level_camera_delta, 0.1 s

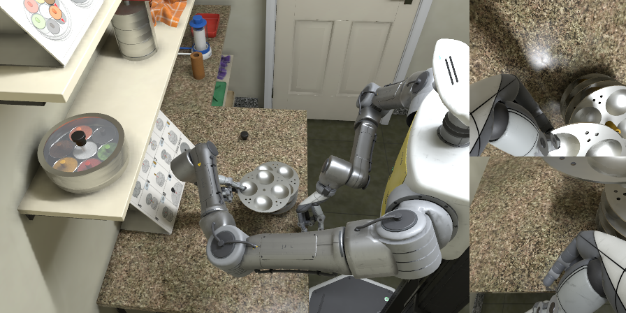R 212 1198 659, 17 72 -67, -83 47 30, 13, tips 15 30 134, 16 72 136, 7 47 80, -11 44 71. L -22 1101 772, 95 31 5, 31 -95 -1, 0, tips 17 -42 134, 18 -55 135, 7 -49 68, -11 -47 60. Base. Camera 2141, -3 77 64, 100 4 0

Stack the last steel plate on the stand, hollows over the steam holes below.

R500500500500500500499t500500500i500500500m500500500r500500500 L516488548501499497501t504467483i506531483m500500500r500501500 B500500500
